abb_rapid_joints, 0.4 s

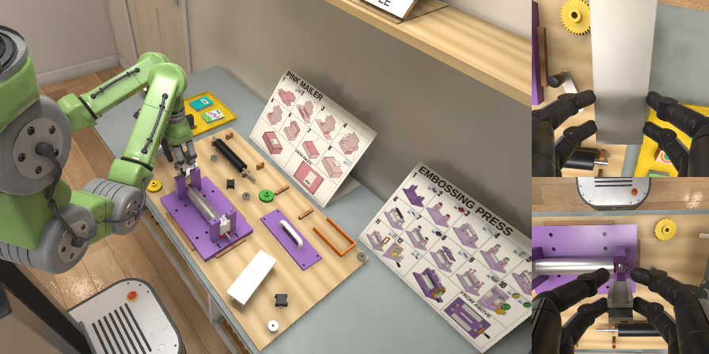R joints -37 -7 45 79 106 163 53, 401 43 198, 0 -1 -100, -1 100 -1, 20, tips 18 -18 146, 18 18 146, -18 19 147, -18 -19 147. L joints 4 -21 56 70 47 -130 -40, 448 226 125, 0 0 -100, -12 99 0, 49, tips 19 33 146, 18 -33 146, -18 -33 146, -18 33 146. Torso joints 831. Base. Camera 119 -595 895, 47 48 -74, 78 -63 9
T_ROB_R: MoveAbsJ [-37.0,-6.7,45.3,78.8,106.0,163.4,52.6], vmax, fine, tool0;
T_ROB_R: g_MoveTo 20.0;
T_ROB_R: Set_thumb [18.4,-17.9,146.2];
T_ROB_R: Set_index [18.4,18.0,146.2];
T_ROB_R: Set_middle [-18.4,18.8,146.9];
T_ROB_R: Set_ring [-18.4,-19.3,147.1];
T_ROB_L: MoveAbsJ [4.3,-21.5,55.5,69.5,47.3,-130.4,-40.2], vmax, fine, tool0;
T_ROB_L: g_MoveTo 49.2;
T_ROB_L: Set_thumb [18.6,32.6,146.1];
T_ROB_L: Set_index [18.4,-32.6,146.0];
T_ROB_L: Set_middle [-18.4,-32.6,146.1];
T_ROB_L: Set_ring [-18.4,32.7,145.8];
Set_torso [830.6];
Set_base [0.0,0.0,0.0];

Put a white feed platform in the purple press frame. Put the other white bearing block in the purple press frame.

T_ROB_R: MoveAbsJ [-37.1,-3.2,35.4,84.2,111.3,157.9,58.3], vmax, fine, tool0;
T_ROB_R: g_MoveTo 20.2;
T_ROB_R: Set_thumb [18.4,-18.0,146.3];
T_ROB_R: Set_index [18.4,18.3,146.3];
T_ROB_R: Set_middle [-18.4,11.4,144.4];
T_ROB_R: Set_ring [-18.4,-11.2,144.1];
T_ROB_L: MoveAbsJ [4.3,-21.5,55.6,69.5,47.4,-130.6,-40.2], vmax, fine, tool0;
T_ROB_L: g_MoveTo 33.7;
T_ROB_L: Set_thumb [18.6,17.0,142.1];
T_ROB_L: Set_index [18.4,-10.6,140.0];
T_ROB_L: Set_middle [-18.4,-10.0,140.1];
T_ROB_L: Set_ring [-18.4,10.1,139.8];
Set_base [0.0,0.1,0.0];
